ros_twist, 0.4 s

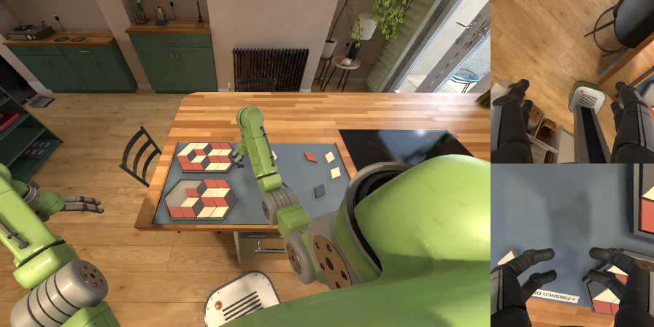R 550 -252 62, 0 1 -100, 15 99 1, 46, tips 18 -31 131, 18 31 131, -18 31 131, -18 -32 131. L 508 381 153, 0 0 -100, 29 -96 0, 126, tips 18 74 147, 18 -74 147, -18 -74 147, -18 74 147. Base. Head -25 53. Camera 102 -31 714, 55 -25 -80, -42 -91 0

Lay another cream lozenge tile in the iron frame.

right_twist: {linear: {x: 0.017, y: -0.234, z: -0.025}, angular: {x: -0.01, y: 0.01, z: -0.64}}
right_gripper: {position: 0.046}
right_thumb: {thumb_x: 0.000, thumb_y: 0.000, thumb_z: 0.000}
right_index: {index_x: 0.000, index_y: 0.000, index_z: 0.000}
right_middle: {middle_x: 0.000, middle_y: 0.000, middle_z: 0.000}
right_ring: {ring_x: 0.000, ring_y: 0.000, ring_z: 0.000}
left_twist: {linear: {x: 0.000, y: 0.000, z: 0.000}, angular: {x: 0.00, y: 0.00, z: 0.00}}
left_gripper: {position: 0.126}
left_thumb: {thumb_x: 0.000, thumb_y: 0.000, thumb_z: 0.000}
left_index: {index_x: 0.000, index_y: 0.000, index_z: 0.000}
left_middle: {middle_x: 0.000, middle_y: 0.000, middle_z: 0.000}
left_ring: {ring_x: 0.000, ring_y: 0.000, ring_z: 0.000}
cmd_vel: {linear: {x: 0.000, y: 0.000}, angular: {z: 0.000}}
head: {pan: 0.00, tilt: 0.00}
